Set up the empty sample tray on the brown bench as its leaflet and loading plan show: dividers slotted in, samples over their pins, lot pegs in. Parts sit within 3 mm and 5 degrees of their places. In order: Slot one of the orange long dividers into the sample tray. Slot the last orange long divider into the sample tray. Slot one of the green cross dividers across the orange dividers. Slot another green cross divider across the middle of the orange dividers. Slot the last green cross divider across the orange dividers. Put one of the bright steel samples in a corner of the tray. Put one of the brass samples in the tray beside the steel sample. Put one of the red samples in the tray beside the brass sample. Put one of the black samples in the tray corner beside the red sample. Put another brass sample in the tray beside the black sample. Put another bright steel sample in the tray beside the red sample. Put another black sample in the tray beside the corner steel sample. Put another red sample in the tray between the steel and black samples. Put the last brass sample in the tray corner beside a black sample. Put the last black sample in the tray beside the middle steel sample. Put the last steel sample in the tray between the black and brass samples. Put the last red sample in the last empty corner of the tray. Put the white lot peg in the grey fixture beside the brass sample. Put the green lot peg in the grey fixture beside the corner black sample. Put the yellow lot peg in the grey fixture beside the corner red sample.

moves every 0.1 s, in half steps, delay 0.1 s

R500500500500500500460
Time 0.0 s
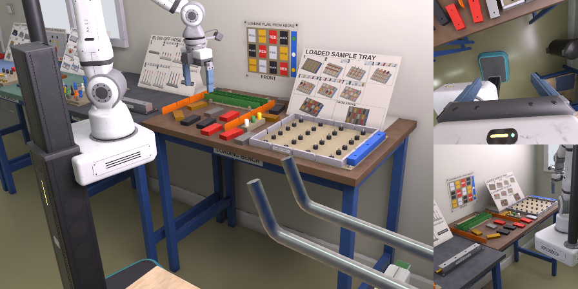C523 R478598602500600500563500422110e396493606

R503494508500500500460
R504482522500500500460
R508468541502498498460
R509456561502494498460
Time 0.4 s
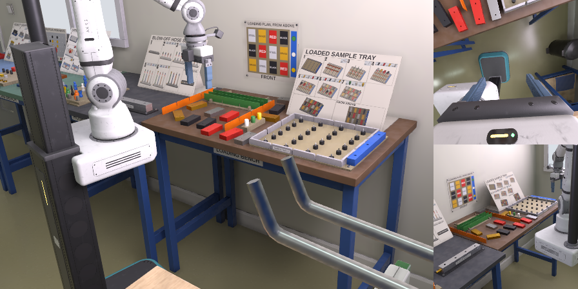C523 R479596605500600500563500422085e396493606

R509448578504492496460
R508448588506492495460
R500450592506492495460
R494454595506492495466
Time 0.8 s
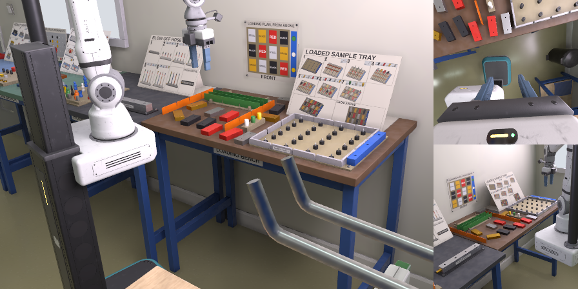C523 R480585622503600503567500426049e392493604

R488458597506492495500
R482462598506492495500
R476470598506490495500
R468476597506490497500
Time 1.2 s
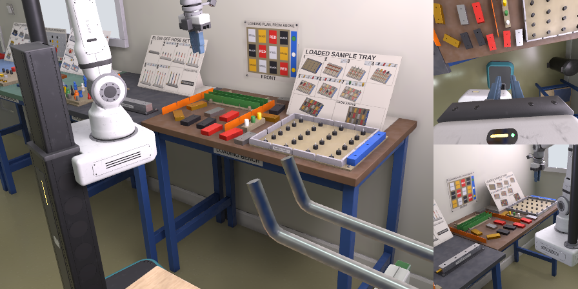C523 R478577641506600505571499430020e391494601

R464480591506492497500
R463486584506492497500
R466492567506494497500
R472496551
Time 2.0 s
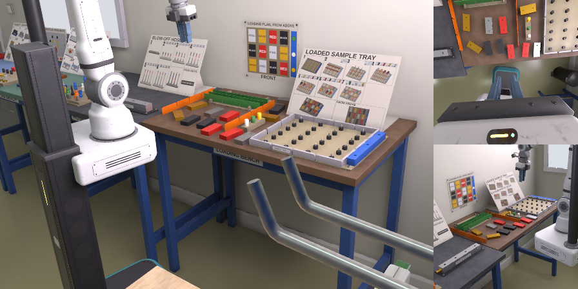C523 R466572669509599510577500436020e395493599

hold
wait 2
B500500497
B500500490
B500500479
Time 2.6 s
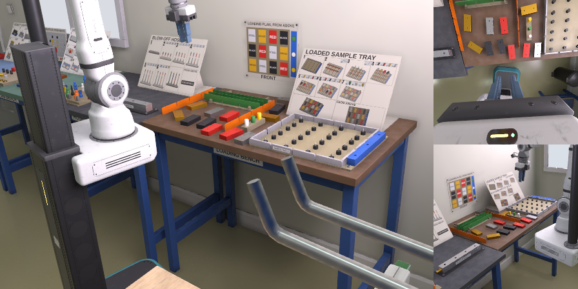C523 R466572670509599510577500436020e395493599

B500500466
B500500453
R502500498 B500500440
B500500429
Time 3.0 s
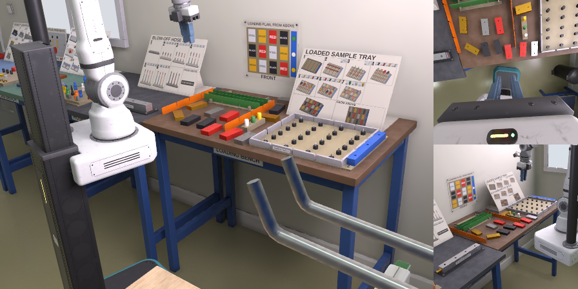C523 R469572666509599510574500433020e395493599

B499500419
B499500407
B500500398
R502500498 B500499390
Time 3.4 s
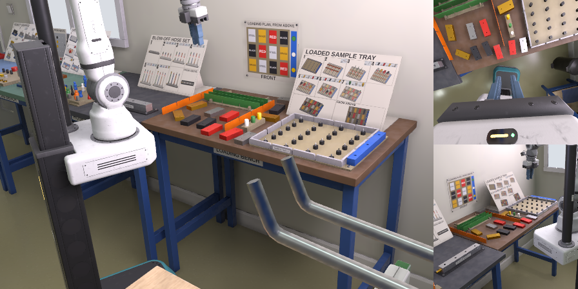C523 R479572652511599508562500421020e395493598

R504500498500502500500 B499500385
B499500383
B501498382
B502497381
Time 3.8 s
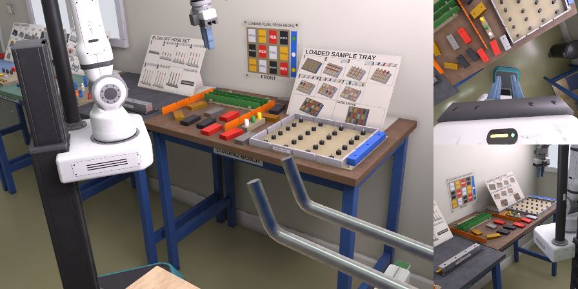C523 R488572634512599506544500410020e395493598

B499501385
B499500390
B502494405
B500497411
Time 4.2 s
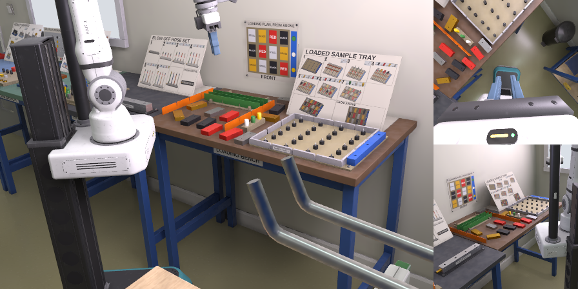C523 R494572606514599502517499401020e396493596

B498500420
B500496431
R503502494 B500494441
B498497450
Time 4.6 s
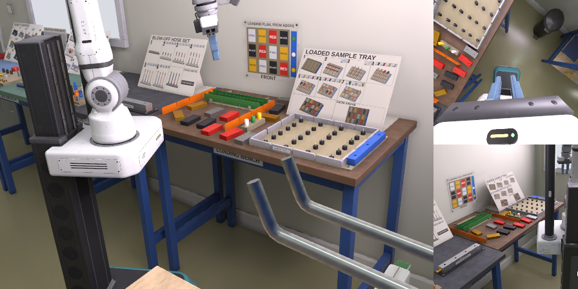C523 R495572585514599499498499400020e396493595

B499496458
B499494472
R505502492500498500500 B500495482
R498500504 B508495488
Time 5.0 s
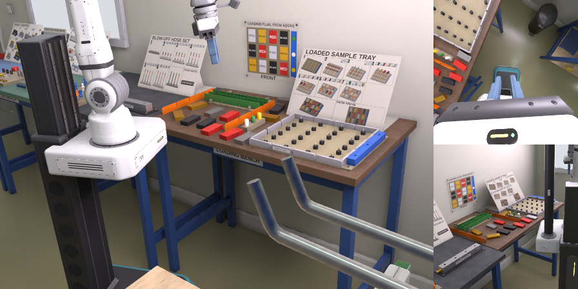C523 R494572576514599498490500401020e396493595

R499498508 B519495493
B530496504
B537498513
B541499514
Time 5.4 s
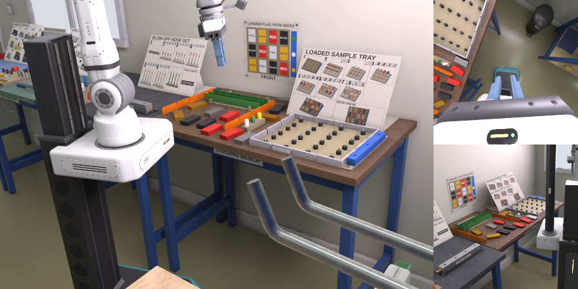C523 R498572569514599498486500401020e403493591

B541499514
B538500515
B531500515
B521500515
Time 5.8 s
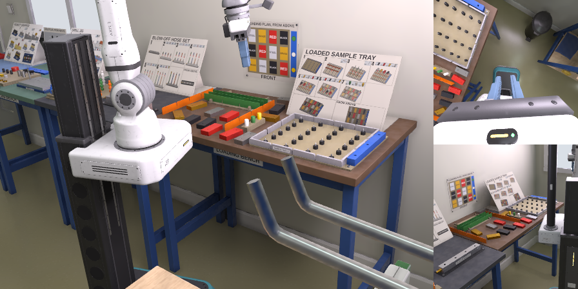C523 R516572563514599498486500401020e420493585

hold
B503500517
B503501520
B504501527
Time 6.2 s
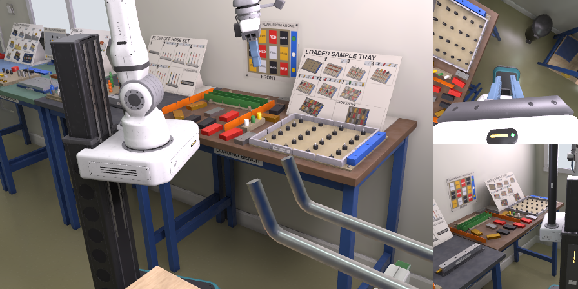C523 R522572562514599498488500401020e425493583

B505501536
B507501547
R498500502 B510502559
B511502570
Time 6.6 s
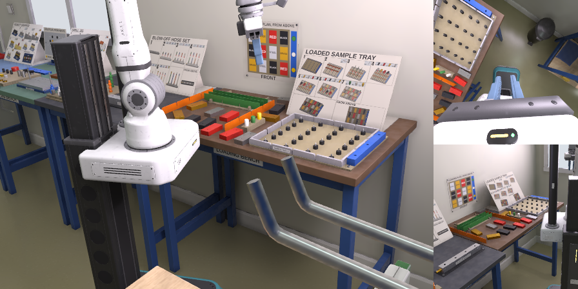C523 R526572568514599499494500400020e427493583

R500500502 B512502580
B513502589
B515503597
B516503604
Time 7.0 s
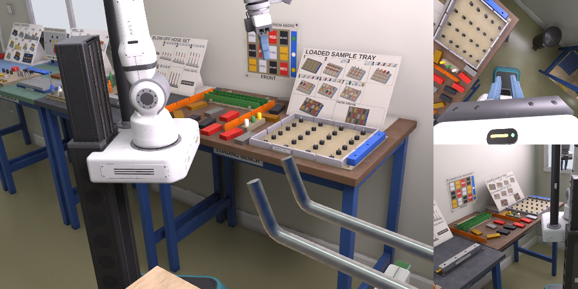C523 R531572580514599500506500400020e432493583

B517503611
R498500500 B518505615
B517505619
B516504621
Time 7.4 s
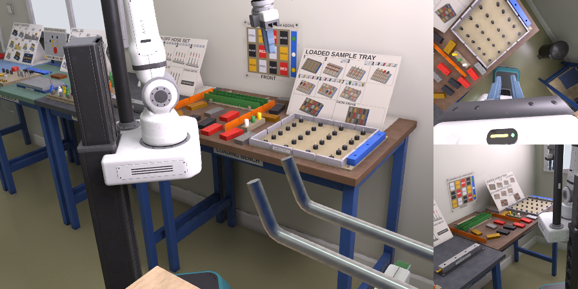C523 R538572606513599504530500404020e440493585

R493496493502498500500 B518508617
B521511607
B517505593
B515504591
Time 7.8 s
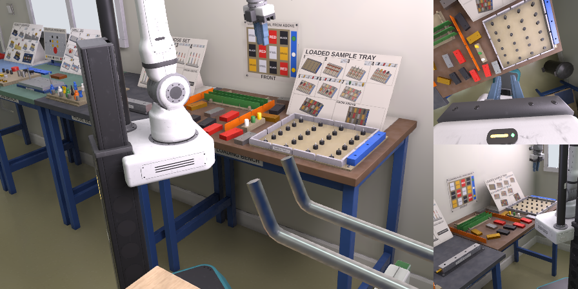C523 R534572635512599508555500416020e447493589

B517509584
B515509575
R505504508498502500500 B510503565
B511506568
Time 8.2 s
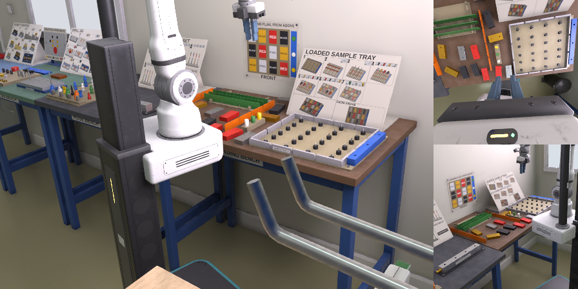C523 R526573665509599509575500434020e453493594

B511510557
B506506549
B505506547
B505509539
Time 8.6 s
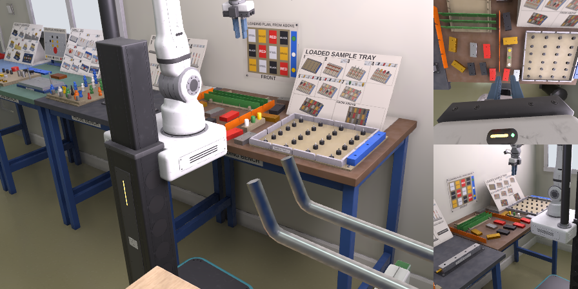C523 R517573679507599511585500448020e457493598

B504509532
B503508525
B502508517
R502500498
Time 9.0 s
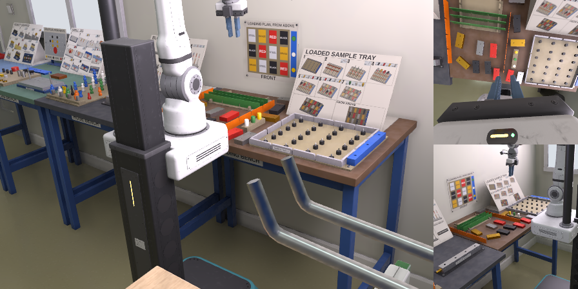C523 R511572685506599512589500455020e458493600

hold
hold
hold
hold
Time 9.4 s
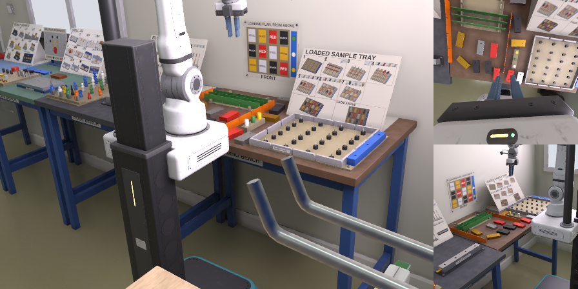C523 R511572685506599512590500456020e458493600

hold
hold
hold
hold
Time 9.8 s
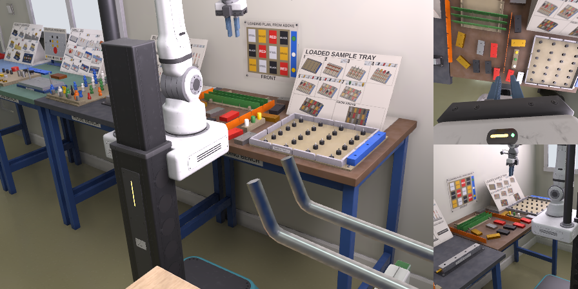C523 R511572685506599512590500456020e458493600

hold
R502516504 B500500500
R505536510500502500500
R509562515498504502500
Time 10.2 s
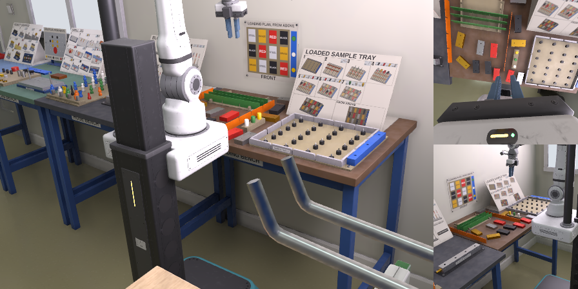C523 R511575685506599512590500456020e458493600

R514582521496508502500
R516596525494510503500
R516600525494510503500
R516600525494510503500
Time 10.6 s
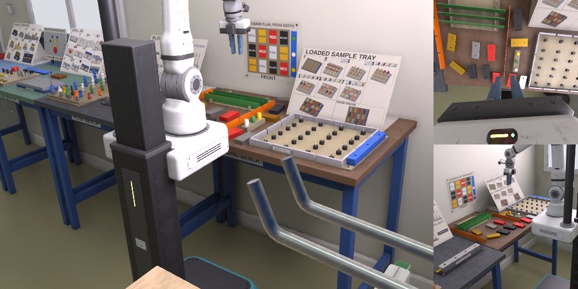C523 R513590689505599509587500451020e465493611

R516600525494510503500
R514600525494512505500
R514600525496512504500
R516600523496510502500
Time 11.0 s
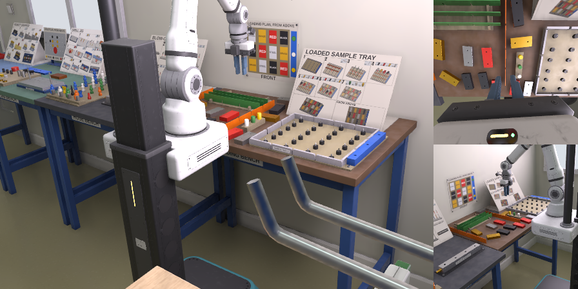C523 R517615695502600503582500443020e476496629

R514600521496510502500
R512594519496508502500
R510584517498506502500
R507568509
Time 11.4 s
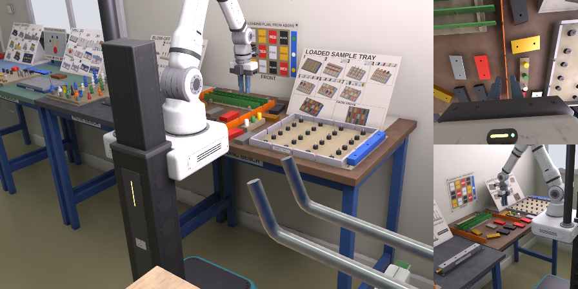C523 R520637699500600500578500438020e487504646

R502550504
R500532502
R500520500
R500512500
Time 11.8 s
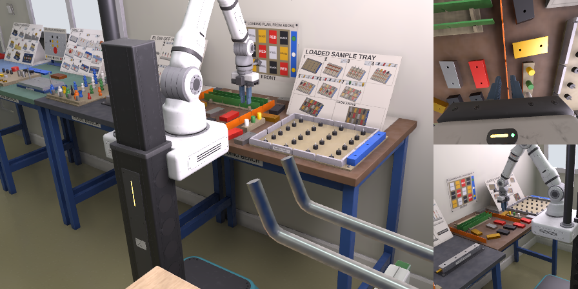C523 R521646700500600500578500437020e492510655

hold
R500500500
hold
hold
R511508513
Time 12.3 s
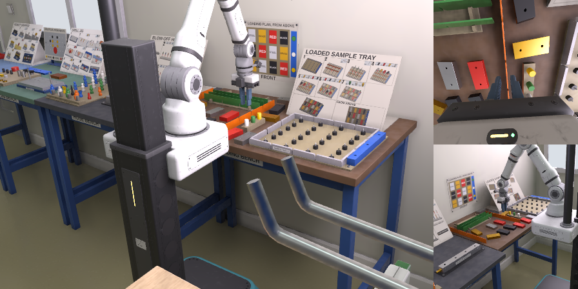C523 R521648700500600500578500437020e493511656

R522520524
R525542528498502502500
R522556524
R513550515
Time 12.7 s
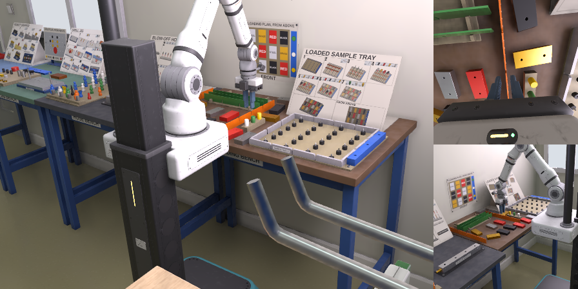C523 R525654705499600499577500437020e496515661

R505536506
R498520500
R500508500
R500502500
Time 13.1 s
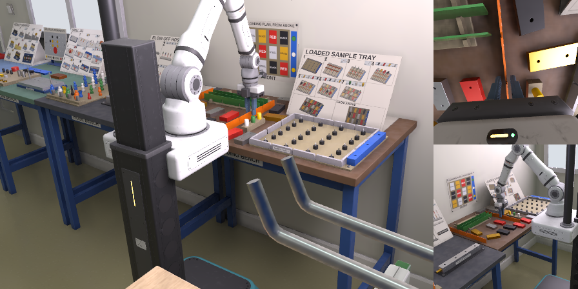C523 R526661706499600500577500437020e500521666

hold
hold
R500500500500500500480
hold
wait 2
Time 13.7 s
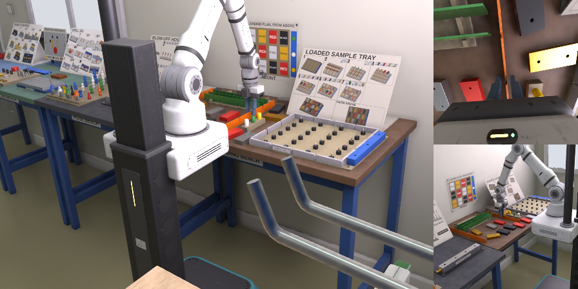C523 R526661706499600500577500437017e500521666

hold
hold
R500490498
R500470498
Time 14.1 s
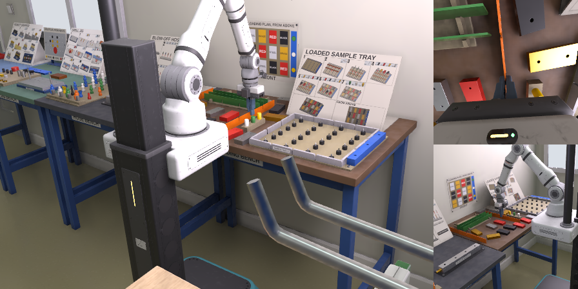C523 R526661706499600500577500437003e500521666

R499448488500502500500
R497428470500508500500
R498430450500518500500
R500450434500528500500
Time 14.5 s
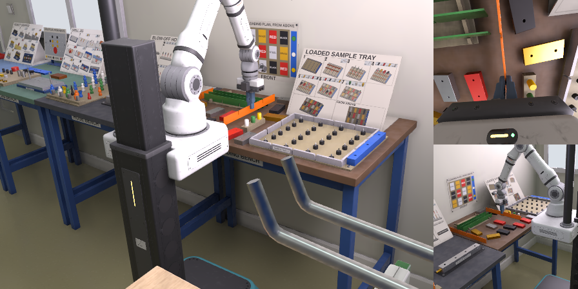C523 R526654705499600500576500436003e497515659

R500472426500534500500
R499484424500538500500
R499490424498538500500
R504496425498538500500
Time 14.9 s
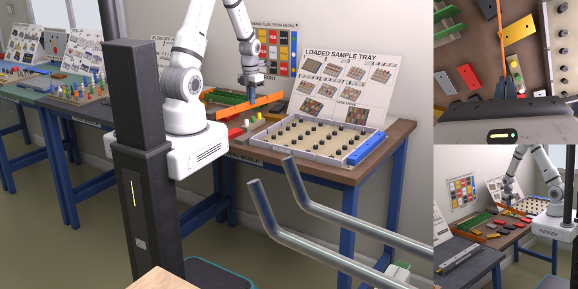C523 R526644690499600500561501421003e494506647

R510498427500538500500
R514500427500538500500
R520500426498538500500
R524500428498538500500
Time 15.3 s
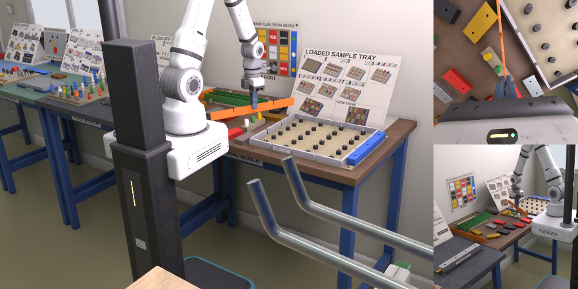C523 R527643672499600501532501405003e494503638

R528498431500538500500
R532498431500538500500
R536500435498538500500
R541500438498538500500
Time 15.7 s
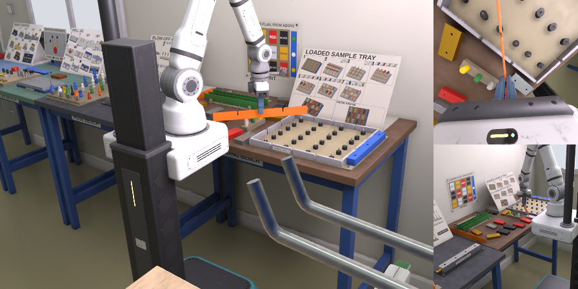C523 R533643657499600501503501400003e496502631

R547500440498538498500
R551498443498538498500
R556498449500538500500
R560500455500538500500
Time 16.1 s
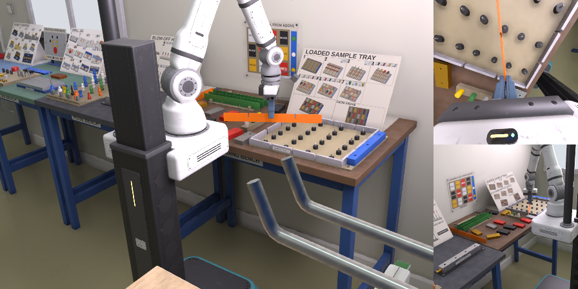C523 R543643643499600500475500403003e501502625

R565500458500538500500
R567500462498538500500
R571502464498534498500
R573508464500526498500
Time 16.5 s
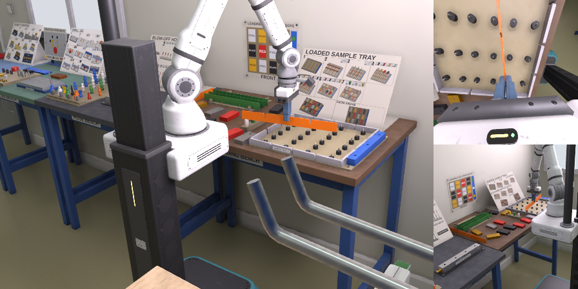C523 R556643634499600501448500415003e509505620

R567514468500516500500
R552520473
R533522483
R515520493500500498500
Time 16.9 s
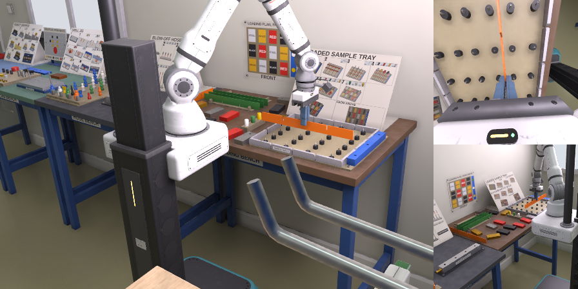C523 R569646628498600501437500422003e518510617

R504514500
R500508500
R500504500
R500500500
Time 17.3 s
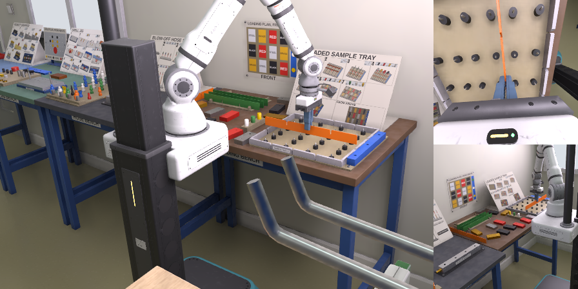C523 R572650626499600501437500422003e521512617

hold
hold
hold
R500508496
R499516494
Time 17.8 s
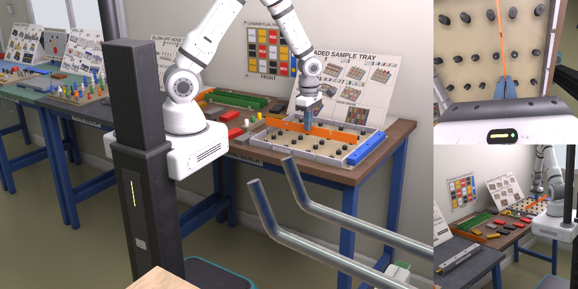C523 R572650626499600501437500422003e521513617

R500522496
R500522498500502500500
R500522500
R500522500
